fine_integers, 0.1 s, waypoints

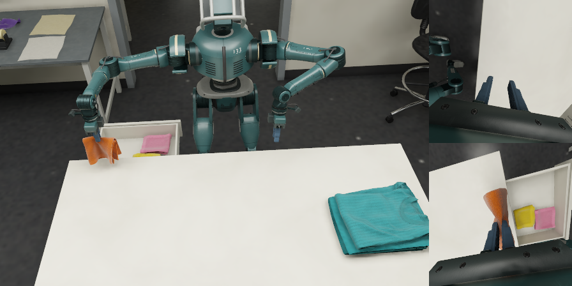R 414 -581 983, -1 0 -100, -100 2 1, 7. L 417 214 932, 26 -9 -96, 96 -2 26, 33. Base. Camera 1767 -61 2281, -70 0 -71, 4 100 -4
41410,-58072,98315,21978,-22314,-65,737,41715,21411,93175,20739,20130,1865,3290,0,0,0

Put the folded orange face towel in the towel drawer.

41459,-58004,98271,21946,-22282,-137,496,41733,21414,93173,20738,20132,1863,3290,-7600,-125,-22
